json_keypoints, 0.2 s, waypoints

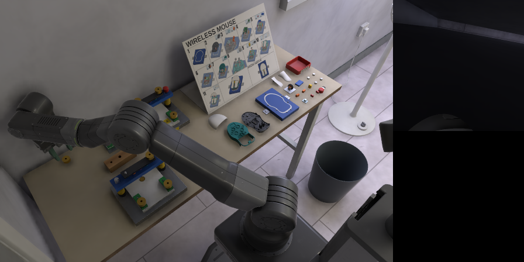R 678 384 58, 0 -1 -100, 26 -97 1, 44. Base. Camera -125 396 945, 51 -38 -77, -62 -79 -2
{"arm": {"points": [678.4, 385.1, 177.8, 669.8, 415.3, 57.6, 686.4, 353.4, 58.0]}, "base": [0.0, 0.0, 0.000]}

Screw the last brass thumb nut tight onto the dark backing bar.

{"arm": {"points": [677.9, 384.6, 172.7, 669.8, 415.1, 52.6, 686.3, 353.2, 52.9]}, "base": [0.3, 0.4, -0.001]}
